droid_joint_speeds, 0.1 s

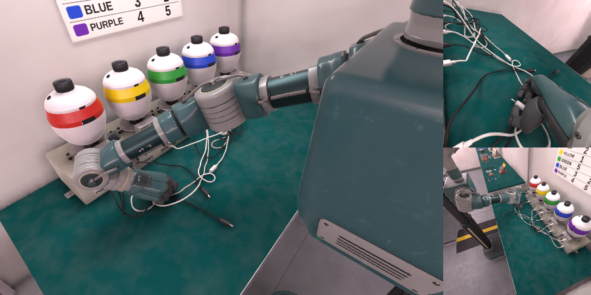R joints 70 -13 -101 43 -104 113 26, 514 47 1, 23 -27 -93, -76 -65 0, 11, tips 18 29 106, 18 65 107, 6 44 74, -10 40 66, -21 39 59. Torso joints 702. Base. Camera 63 287 538, 51 -59 -62, -77 -64 -3

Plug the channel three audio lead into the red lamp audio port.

[0.00, 0.00, 0.00, 0.00, 0.00, 0.00, 0.00, 0.90, 0.000, 0.000, 0.000, -0.003, -0.010, 0.008, 0.000, 0.000, 0.000, 0.000, 0.000, 0.000, 0.000, 0.000, 0.000, 0.000, 0.000, 0.000, 0.00]
